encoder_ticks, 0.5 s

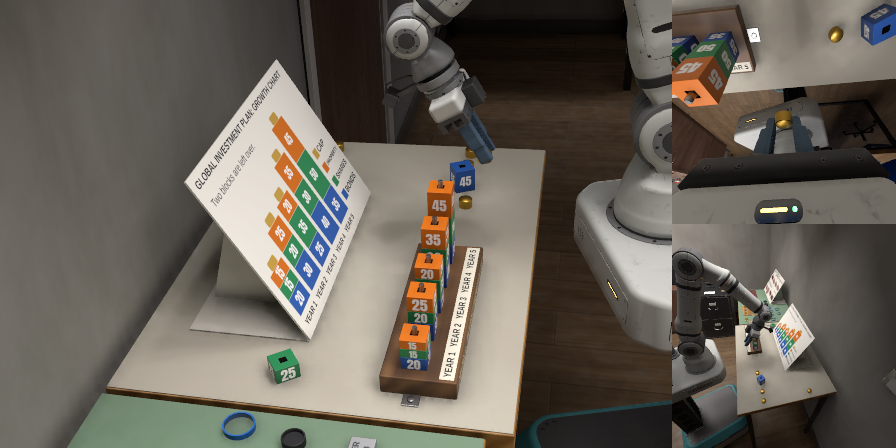R joints 16 10 127 1 73 1, 323 -73 175, -47 15 -87, -31 -95 0, 23. Torso joints 454. Base. Camera 594 1162 861, -2 -84 -54, -99 8 -8
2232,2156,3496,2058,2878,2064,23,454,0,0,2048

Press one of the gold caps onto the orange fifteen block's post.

2009,2208,3368,2175,2940,2237,0,454,0,0,2048
